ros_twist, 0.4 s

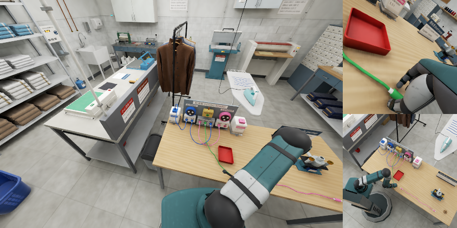R 266 -314 816, 2 0 -100, 49 -87 0, 17, tips 15 25 124, 15 70 125, 7 43 74. Base. Camera 22 167 1726, 72 -5 -69, -7 -100 0

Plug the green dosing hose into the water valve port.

twist: {linear: {x: 0.000, y: 0.000, z: 0.000}, angular: {x: 0.00, y: 0.00, z: 0.00}}
gripper: {position: 0.006}
thumb: {thumb_x: 0.000, thumb_y: 0.012, thumb_z: 0.000}
index: {index_x: 0.002, index_y: -0.017, index_z: -0.001}
middle: {middle_x: 0.000, middle_y: 0.000, middle_z: 0.000}
cmd_vel: {linear: {x: 0.000, y: 0.000}, angular: {z: 0.000}}
